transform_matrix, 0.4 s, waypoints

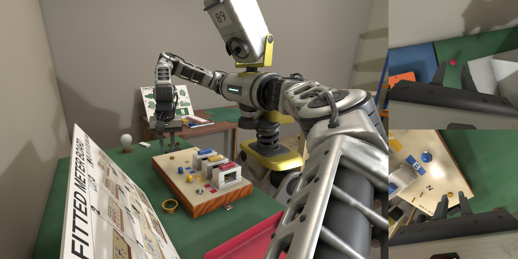R 380 -2 912, -2 -21 -98, 99 -12 0, 26. L 535 625 867, 52 -11 -84, -20 -98 0, 34. Base. Camera 462 669 1183, -26 -92 -29, -96 28 -2
right matrix: 0.113 0.993 -0.024 0.380 0.972 -0.115 -0.206 -0.002 -0.207 0.000 -0.978 0.912; gripper: 0.026
left matrix: 0.827 -0.203 0.524 0.535 -0.170 -0.979 -0.112 0.625 0.535 0.004 -0.845 0.867; gripper: 0.034
base: 0.000 0.000 0.000

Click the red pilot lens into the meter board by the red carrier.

right matrix: 0.113 0.993 -0.026 0.379 0.971 -0.116 -0.207 -0.002 -0.209 -0.002 -0.978 0.912
left matrix: 0.812 0.039 0.582 0.558 0.034 -0.999 0.020 0.608 0.583 0.003 -0.813 0.858
